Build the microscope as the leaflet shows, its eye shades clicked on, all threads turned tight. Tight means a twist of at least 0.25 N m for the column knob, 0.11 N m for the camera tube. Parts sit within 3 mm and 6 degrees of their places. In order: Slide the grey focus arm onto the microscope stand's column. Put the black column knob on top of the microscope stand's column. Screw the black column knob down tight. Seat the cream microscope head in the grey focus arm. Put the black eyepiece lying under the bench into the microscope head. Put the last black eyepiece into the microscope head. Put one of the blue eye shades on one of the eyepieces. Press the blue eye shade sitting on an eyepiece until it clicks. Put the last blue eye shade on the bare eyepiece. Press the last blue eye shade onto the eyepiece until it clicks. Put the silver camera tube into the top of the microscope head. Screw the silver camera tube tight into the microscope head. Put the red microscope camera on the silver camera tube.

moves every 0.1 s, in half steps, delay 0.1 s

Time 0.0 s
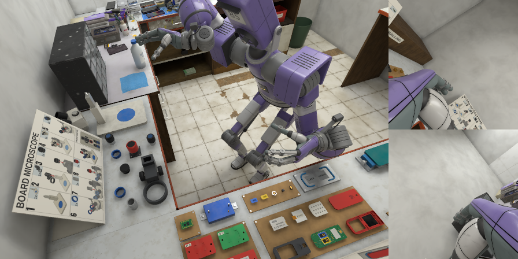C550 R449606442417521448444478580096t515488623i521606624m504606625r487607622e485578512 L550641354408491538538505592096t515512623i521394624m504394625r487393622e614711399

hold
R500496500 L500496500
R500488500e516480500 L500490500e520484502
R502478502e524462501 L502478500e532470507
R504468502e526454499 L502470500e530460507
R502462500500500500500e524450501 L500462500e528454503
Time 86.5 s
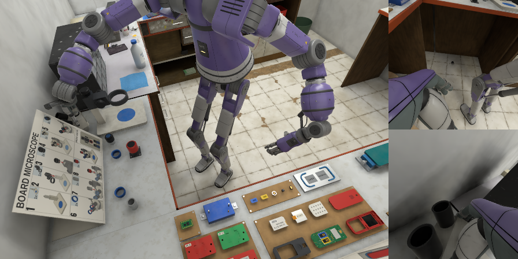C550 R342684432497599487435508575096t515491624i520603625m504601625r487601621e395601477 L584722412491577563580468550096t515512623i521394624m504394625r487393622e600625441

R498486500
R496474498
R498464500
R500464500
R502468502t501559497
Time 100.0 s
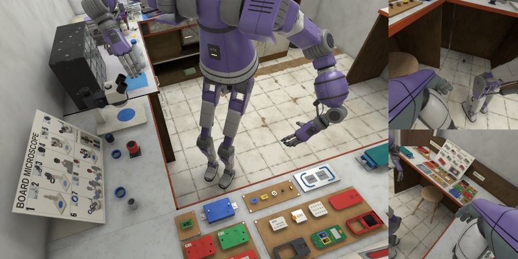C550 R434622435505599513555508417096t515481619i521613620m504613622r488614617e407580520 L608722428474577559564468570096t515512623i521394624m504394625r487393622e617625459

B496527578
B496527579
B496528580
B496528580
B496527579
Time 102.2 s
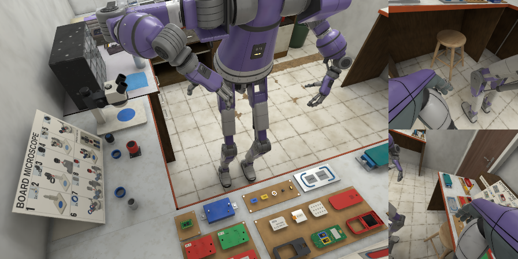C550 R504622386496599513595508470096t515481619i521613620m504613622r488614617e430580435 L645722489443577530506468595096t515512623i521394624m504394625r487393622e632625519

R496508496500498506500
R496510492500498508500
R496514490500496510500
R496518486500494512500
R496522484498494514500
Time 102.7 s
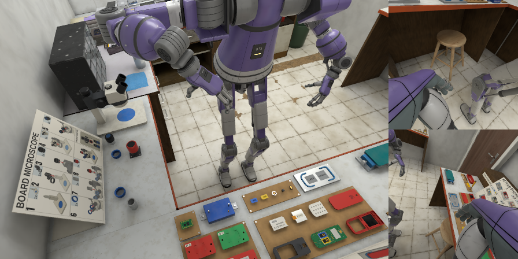C550 R503625384488598513595515472096t515481619i521613620m504613622r488614617e431579430 L645722489443577530506468595096t515512623i521394624m504394625r487393622e632625519

R498524484498494514500
R500528482498492514500
R502530480498490514500
R504534478498490514500e515508454
R510540478498490514500e517512454
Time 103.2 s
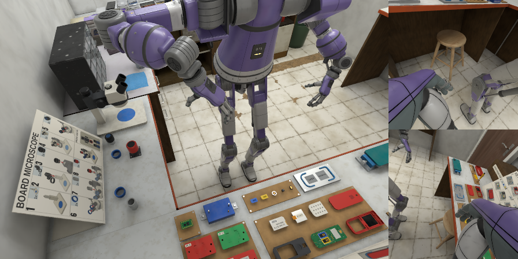C550 R503632379475596510594527479096t515481619i521613620m504613622r488614617e433579419 L645722489443577530506468595096t515512623i521394624m504394625r487393622e632625519

R514544478498490512500e519530454
R518546478498492510500e521542456
R522556480498492508500e525554459
R526560485498494506500e527560465
R526558491498496504500e527562475
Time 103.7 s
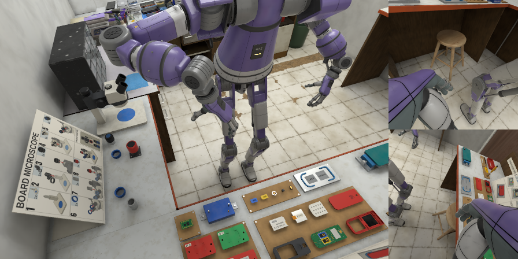C550 R507645373465593505592536486096t515481619i521613620m504613622r488614617e439591408 L645722489443577530506468595096t515512623i521394624m504394625r487393622e632625519

R528562495e526570483
R528566499500502500500e528576493
R526570505502506500500e528582505
R524572511504510500500e530584519
R520572516504514500500e529584531
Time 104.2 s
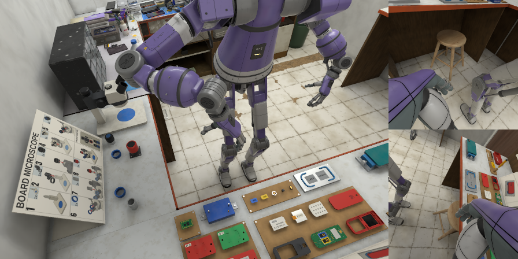C550 R514663372464593507592537485096t515481619i521613620m504613622r488614617e447612407 L645722489443577530506468595096t515512623i521394624m504394625r487393622e632625519

R512574522506516500500e527580543
R503578530508520500500e525578555
R495576538508524502500e525572567
R487576546510526506500e524564575
R479574554512526508500e526556581
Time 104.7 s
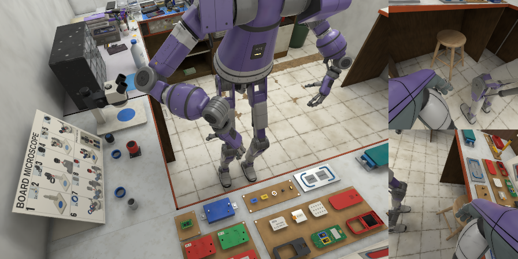C550 R515683381465591521587540470096t515481619i521613620m504613622r488614617e454632423 L645722489443577530506468595096t515512623i521394624m504394625r487393622e632625519

R471572559514526510500e524546583
R465570567516528512500e522536586
R458564573516528514500e522528588
R456558579518528514500e522518586
R454552581518526516500e520510582
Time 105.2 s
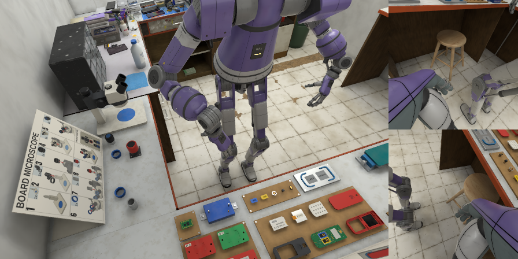C550 R506701399464583543572554456096t515481619i521613620m504613622r488614617e459641447 L645722489443577530506468595096t515512623i521394624m504394625r487393622e632625519

R452544581518522516500e518504576
R454536581516520516500e517500570
R456528577516518516500e515496562
R460522571514516516500e513494554
R467518563512514514500e513492548
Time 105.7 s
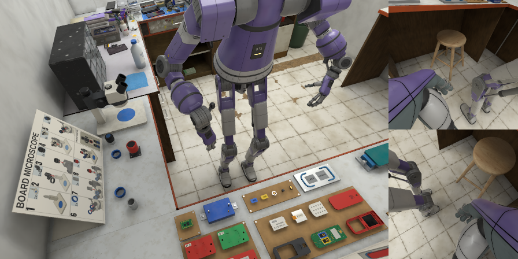C550 R493711422464569562553570453096t515481619i521613620m504613622r488614617e464640465 L645722489443577530506468595096t515512623i521394624m504394625r487393622e632625519

R473512553510512512500e511492538
R477508544510508510500e507492528
R481506532508506506500e506496520
R490504520
hold
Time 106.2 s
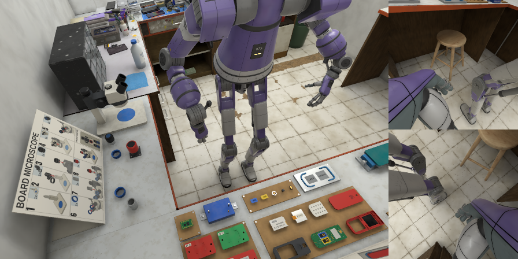C550 R487714434464561571542578454096t515481619i521613620m504613622r488614617e465638473 L645722489443577530506468595096t515512623i521394624m504394625r487393622e632625519

R500500500500500502500
hold
hold
hold
R500502502 L500502502
R500508504e496504498 L500508504e498508498
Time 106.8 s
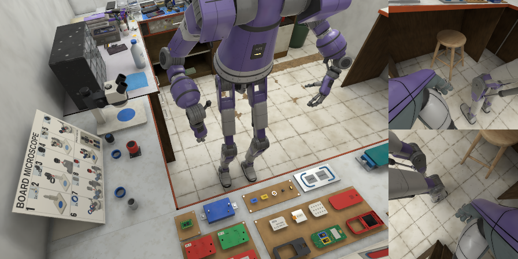C550 R487714434464560571542579454096t515481619i521613620m504613622r488614617e466639473 L645722489443577530506468595096t515512623i521394624m504394625r487393622e632625519

R500516504502500500500e492510496 L498516504502500500500e496516496
R498524502e492516494 L498522504e496522494
R498528502e492520494 L500526502e496528492
R500534502e492526494 L500534500e496534492
R502538500500500500500e492532492 L500540500500500500500e498540490
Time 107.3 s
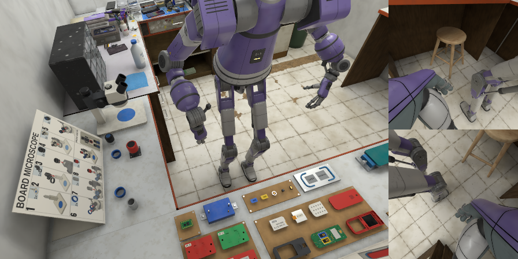C550 R486721436464559572541579455096t515481619i521613620m504613622r488614617e464643471 L645728490443576531506467594096t515512623i521394624m504394625r487393622e631632517

R502544500e494536492 L500546500e498544488
R500550500e496538492 L500550500e498548486
R500550500e496538492 L500548500e498546488
R500544498e496536494 L500544498e498544492
R500538498e496534496 L500538498e498540494
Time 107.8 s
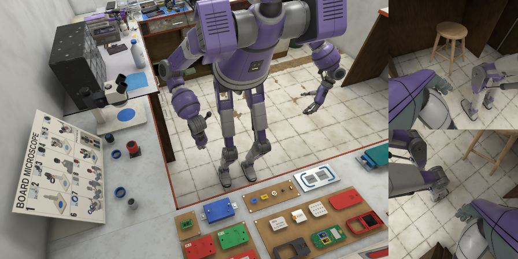C550 R486733436463559572541579456096t515481619i521613620m504613622r488614617e462653469 L645741490443576531506467594096t515512623i521394624m504394625r487393622e630644514

R500538498e496534496 L500540500e498540494
R500536498e496534496 L500538498e500538496
R500538500e496534496 L500536498e500538496
R500540500e496534496 L500540500e500540494
R500538500e498534496 L500540500e498540494
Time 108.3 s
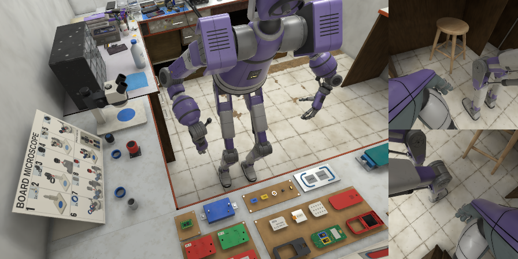C550 R486744436464559572541579456096t515481619i521613620m504613622r488614617e461662468 L645752490443576531506467594096t515512623i521394624m504394625r487393622e630655513

R500538498e498534496 L500538498e498538496
R500542498e498534496 L500540498e500540494
R500542498e498534496 L500542498e500540494
R500538500e498532498 L500540500e500538494
R500538500e498532498 L500538500e500538494
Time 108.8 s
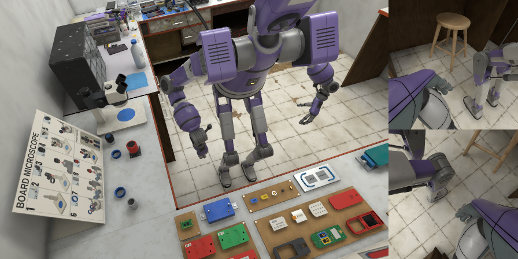C550 R486755435464559572542579455096t515481619i521613620m504613622r488614617e461672467 L645763490443576531506467594096t515512623i521394624m504394625r487393622e630665511

R500538500e498532496 L500538500e498538494
R500536500e498532496 L502536500e498536496
R500540498e498534496 L502540500e500540494
R500542498e498534496 L500542498e500540494
R500540500e498534496 L500540498e500540494
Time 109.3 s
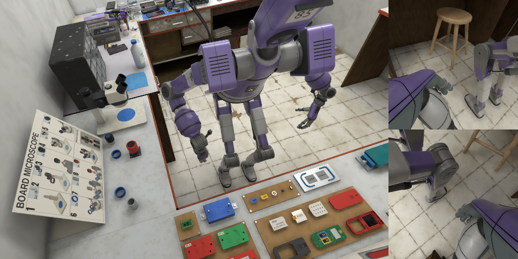C550 R486766435464559572541579455096t515481619i521613620m504613622r488614617e461681466 L645774490443576531506467594096t515512623i521394624m504394625r487393622e630676509

R500538500e498532498 L500538500e498538494
R500538500e498532496 L500538500e500538494
R500544500e498534496 L500544500e500542492
R500542500e498536496 L500542500e500542492
R500542500e498536496 L500542500e500542492
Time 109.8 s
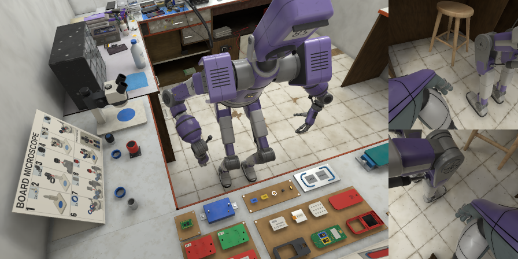C550 R486777435464559572541579456096t515481619i521613620m504613622r488614617e460690464 L645785490443576531506467594096t515512623i521394624m504394625r487393622e630687507

R500544498e498536494 L500544500e500544490
R500544498e498534494 L500542500e500542492
R500538500e498532496 L500538500e498538494
R500538500e498532496 L500540498e498540494
R500540500e496534496 L500542500e500540492
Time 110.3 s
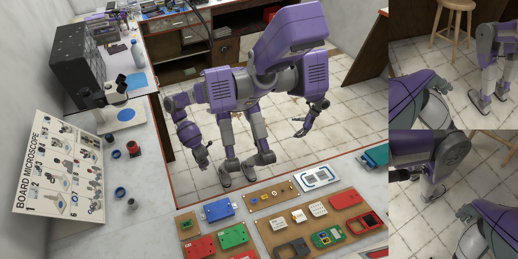C550 R486788435463559572542579456096t515481619i521613620m504613622r488614617e460700463 L645796489443576531506467594096t515512623i521394624m504394625r487393622e629698505

R500544500e498536494 L500544500e500544492
R502542500e496534494 L500542500e498542492
R500540500e496532494 L500540498e498540492
R500540500e498532494 L500540498e498540492
R500538498e496532494 L500538500e498540492
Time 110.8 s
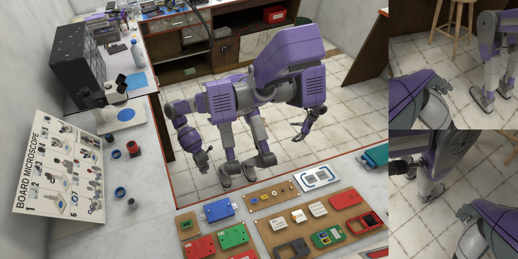C550 R486799435464559572541579455096t515481619i521613620m504613622r488614617e459709461 L645807489443576531506467594096t515512623i521394624m504394625r487393622e629709503

R500540498e496532494 L500540500e498540492
R500538498e496530494 L500538500498500500500e498538494
R500538500498500500500e496530494 L500538500e498540494
R500536500e494530494 L500536498e496540494
R500532500e492528494 L500532498e494536498
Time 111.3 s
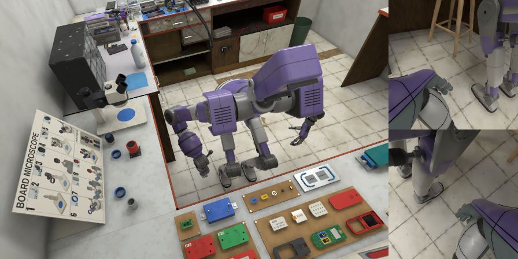C550 R487809435464560571542579455096t515481619i521613620m504613622r488614617e458718459 L645817489443577530506468594096t515512623i521394624m504394625r487393622e629720501

R500524500e494520494 L500524500e496526498
R500518500e494514494 L500518500e498520496
R500512500e496508494 L500512500e498514496
R500506500
L500502500
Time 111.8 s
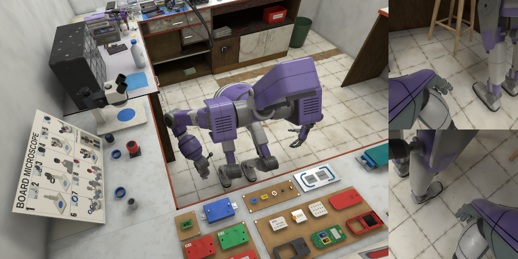C550 R487813434464560571542579455096t515481619i521613620m504613622r488614617e457721458 L645821489443577530506468595096t515512623i521394624m504394625r487393622e628725500

hold
hold
R500506500 L500504500
R500518500e492510488 L500516500e496518496
R500532500e486522480 L500532500e494538492
R500544500e488532480 L500544500e496548488
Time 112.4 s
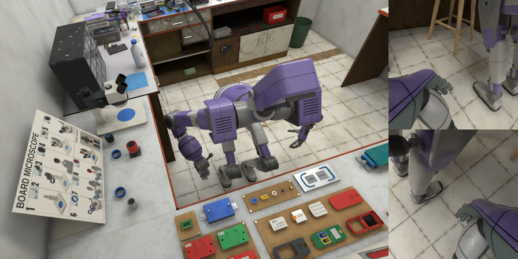C550 R487817435464560571542579455096t515481619i521613620m504613622r488614617e455724455 L645825489443577530506468594096t515512623i521394624m504394625r487393622e627729499

R500552500e492538480 L500554500e500554482
R500552498e496538482 L500554500e500552482
R500544498e496534486 L502544498e500546486
R500542498e496532486 L502542500e498542488
R500542500e496530486 L500542500e498542488
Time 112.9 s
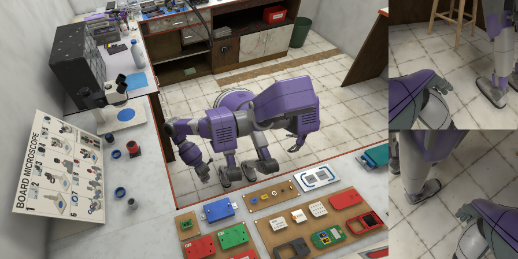C550 R487830434464560571542579455096t515481619i521613620m504613622r488614617e454734451 L645838489443577530506468595096t515512623i521394624m504394625r487393622e628742495

R500534500e494524488 L500534500e498536490
R500520502e492512490 L500520500e498522494
hold
hold
hold
